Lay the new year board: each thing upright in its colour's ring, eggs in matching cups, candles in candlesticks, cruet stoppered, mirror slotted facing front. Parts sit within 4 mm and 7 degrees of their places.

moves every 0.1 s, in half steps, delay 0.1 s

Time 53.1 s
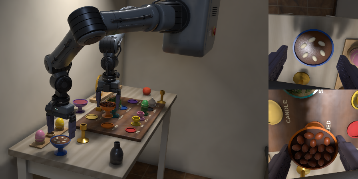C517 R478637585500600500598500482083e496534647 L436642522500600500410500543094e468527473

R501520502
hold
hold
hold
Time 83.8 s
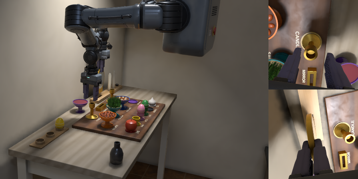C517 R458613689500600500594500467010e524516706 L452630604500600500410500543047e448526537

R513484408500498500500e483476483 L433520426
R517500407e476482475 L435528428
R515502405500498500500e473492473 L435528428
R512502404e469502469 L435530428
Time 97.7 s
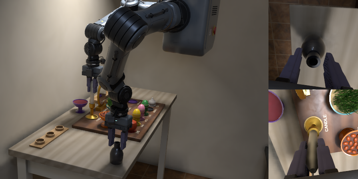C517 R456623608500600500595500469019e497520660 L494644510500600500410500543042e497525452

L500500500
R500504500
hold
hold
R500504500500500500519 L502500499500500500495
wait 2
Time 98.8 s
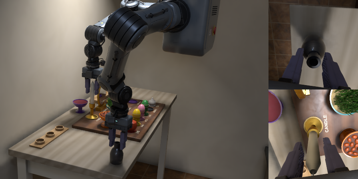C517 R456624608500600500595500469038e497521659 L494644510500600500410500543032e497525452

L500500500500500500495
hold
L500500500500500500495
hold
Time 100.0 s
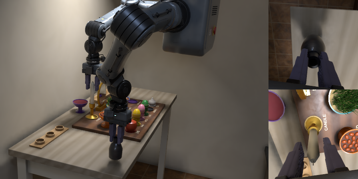C517 R456616608500600500595500469038e497516661 L491635509500600500410500543023e505522448

R499430498e505450509 L476456487
R500430500e507438502 L485474495
R500446500e506448500 L495488498e501494502
R500470500e504472501
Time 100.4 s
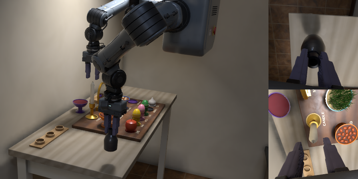C517 R456602608500600500595500469038e498505662 L488628507500600500410500543023e509520447

R500488500e502490499
hold
hold
hold
B502496495
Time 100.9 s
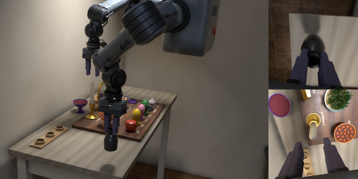C517 R456600608500600500595500469038e499504662 L488628507500600500410500543023e509520447

B509486481
B518473464
B524464452
B525463450
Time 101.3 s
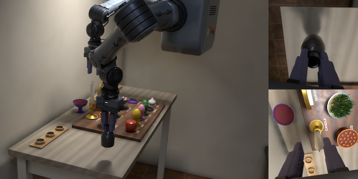C517 R457601626500600501593500462038e504504680 L481628522500600501413500550023e494520465

B521469458
B513482474
hold
hold
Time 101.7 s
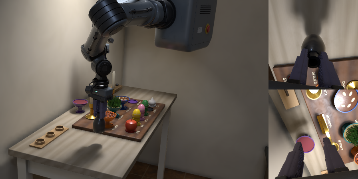C517 R460600652500600501588500452038e511504696 L472629547500600500419500559023e481520483

hold
hold
hold
hold
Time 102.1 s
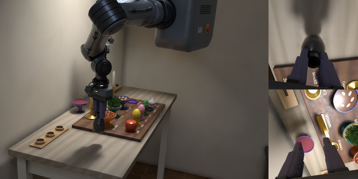C517 R460601650500600500588500453038e511504695 L472628545500600500419500559023e482520482

R499504519 L493494516
R499506542500498500500 L485488534
R498510568500496500500 L474482559
R500514588500496500500 L468478576
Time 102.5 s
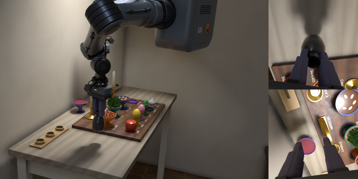C517 R460601656500600500589500454038e513504700 L470627550500600500419500559023e474522487

R500516599500496500500 L465474590
R501516604500496500500 L467472594500498500500
R506516605498494501500e532500546 L477470595
R509516606500494500500e536494546 L489468597
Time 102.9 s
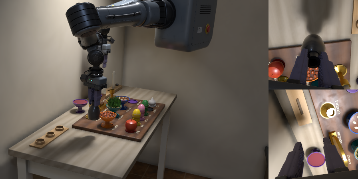C517 R460605678500600500590500456038e520505711 L463621570500600500418500558023e455526504

R513514606500496500500e534500543 L504466597e427490610
R514516603500496500500e533504541 L516466595500498500500e429466620
R517518604500494500500e533504536 L530466591e442448627
R520518602500494500500 L543466586e457436632
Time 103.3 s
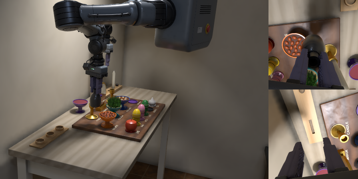C517 R463609702500600500592500460038e527505720 L465614591500600500418500557023e440520530

R525518601501496502500 L555472582e471444637
R526520600501496502500e536522537 L560480579e485470634
R531522600500496500500e534528534 L566492577500498500500e493488631
R531522597500496500500e533530529 L569500575e506480638
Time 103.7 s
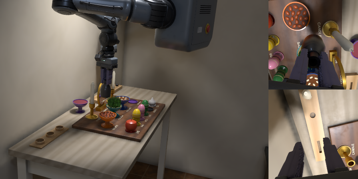C517 R468613724500600500593500464038e535509728 L477608609500600500418500557023e435511560

R533526596500494500500e529532525 L572504576e520486637
R535536591e527534522 L575504572e527500626
R530556575501496502500e518548515 L579506567501498497500e536512613
R525578559e507560505 L581508564e545514608
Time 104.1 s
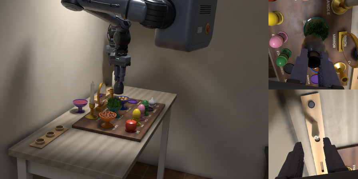C517 R476620745500600499594500467038e540518732 L493609625500600500417500556023e441511589

R522586545502498499500 L584508560e554502608
R517582537 L584508557e563488604
R510566524501498502500e497556490 L582514557e568500597
R506544515 L579526556500498500500e567526583
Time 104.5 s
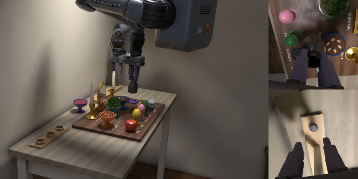C517 R480638754501600500595499469038e539531730 L512611639500600500417500556023e455511612

R506522506 L574546547e565542571
Re498502501 L563562537e555562554
R497500499 L549574529e545576537
L540574521e542564529
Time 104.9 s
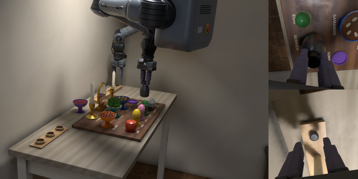C517 R481642756500600500595500469038e539533730 L527623648500600499416500555023e468524625

L523560512e528544516
L506540503e506540499
L497520499
L497506499
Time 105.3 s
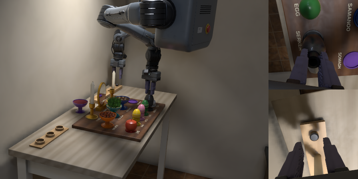C517 R480642756500600500595500469038e539533730 L531635651500600500416500555023e471532626

hold
hold
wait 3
L499498498
hold
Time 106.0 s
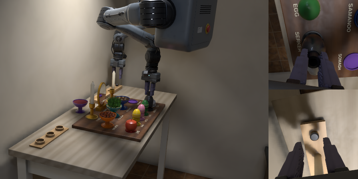C517 R480642756500600500595500469038e539533730 L531635650500600500416500555023e471532626

hold
hold
R503514498 L502510499
R505532497 L503520501
R503546498 L504522500e503522498
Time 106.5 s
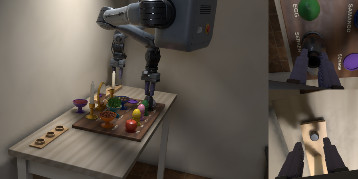C517 R481645755500600500595500469038e538535729 L531637650500600500416500555023e471534626

R500550500 L500518500e501526495
R499544498 L499510498
R500532500
R501516502 L500500500
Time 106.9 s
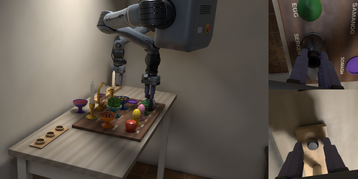C517 R481655755500600500595500469038e535543724 L532640650500600500416500555023e471537625

hold
R500500500
hold
R500500500500500500495 L500500500500500500518
hold
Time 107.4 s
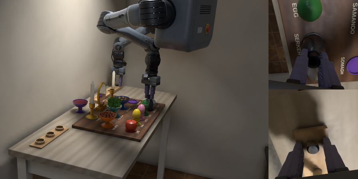C517 R481656755500600500595500469038e535543724 L532640650500600500416500555023e471537625

hold
hold
R500498500500500500495
hold
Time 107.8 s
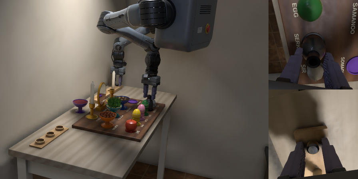C517 R481656755500600500595500469028e536543724 L532640650500600500416500555041e471537625

R500500500500500500495
hold
R499500498500500500495
hold
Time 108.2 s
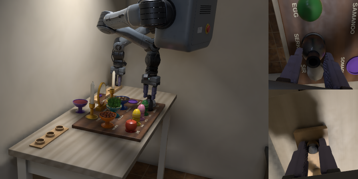C517 R481656755500600500595500469021e536543724 L532640650500600500416500555041e471537625

R500496500500500500495 L500498500
R500484500 L500484500
R500466500 L497466499500500500540
R498444501 L488446500500500500540
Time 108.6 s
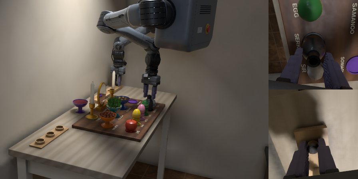C517 R481653755500600500595500469021e537540727 L532637650500600500416500555041e471535625

R502428499 L474434499500500500540
R507414484 L445442493500500500540
R514408469 L419456487500500500540
R520410456 L406464486500500500527
